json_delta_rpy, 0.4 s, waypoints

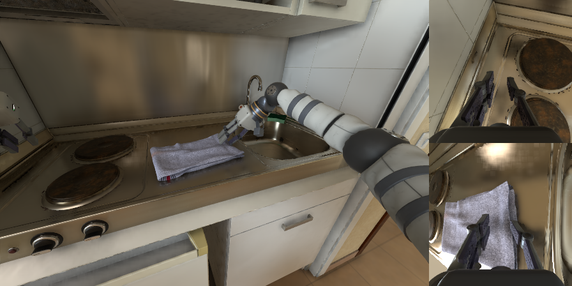R 622 -254 939, 40 50 -77, 9 -86 -50, 44. L 650 337 1015, 55 16 -82, 27 -96 -1, 26. Camera 134 -30 1195, 84 -29 -45, -33 -94 0

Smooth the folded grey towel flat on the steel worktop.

{"right": {"position": {"x": 10.9, "y": 1.0, "z": 21.1}, "rotation": {"roll": -0.4, "pitch": -1.9, "yaw": -1.4}, "grip": 0.38}, "left": {"position": {"x": 0.1, "y": 0.0, "z": 0.2}}}
